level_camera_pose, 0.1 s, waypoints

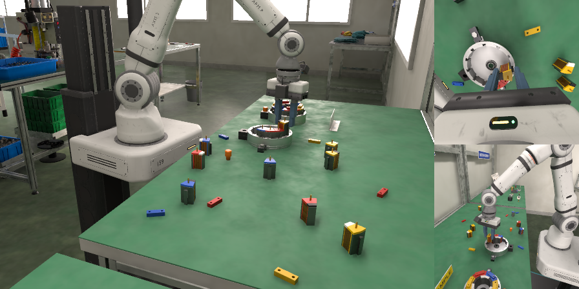R 203 316 1048, 0 100 0, 80 0 -60, 33. Base. Camera 389, 0 35 94, 100 -1 0
R551579512500600500580500440033 B500500500

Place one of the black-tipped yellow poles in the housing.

R551579512500600500579500439000 B501500500
